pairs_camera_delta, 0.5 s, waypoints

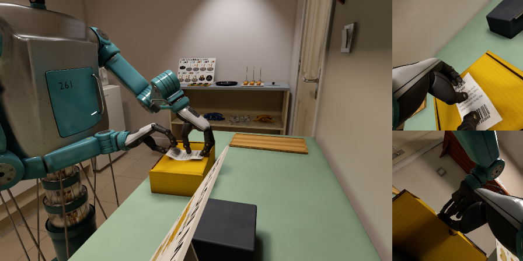R -79 52 719, 85 52 -6, 47 -80 -38, 17, tips 16 29 124, 21 61 125, 5 61 125. L 1 63 704, -4 94 33, -98 -10 19, 28, tips 15 -24 124, 22 -66 125, 4 -67 125. Base. Camera 1162, -3 -95 -32

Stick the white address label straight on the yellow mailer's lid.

R: position x=-32 y=-3 z=+7 rotation rx=+0.1 ry=-0.2 rz=+0.0 grip=+1 thumb thumb_x=-1 thumb_y=+1 thumb_z=-1 index index_x=+0 index_y=+1 index_z=+0 middle middle_x=-1 middle_y=+2 middle_z=+0 | L: position x=-1 y=+12 z=+6 rotation rx=+0.7 ry=-0.5 rz=+1.5 grip=+14 thumb thumb_x=+0 thumb_y=+0 thumb_z=+0 index index_x=+1 index_y=-18 index_z=+3 middle middle_x=-1 middle_y=-10 middle_z=+3 | base forward=+0 left=+0 turn_left=+0.0
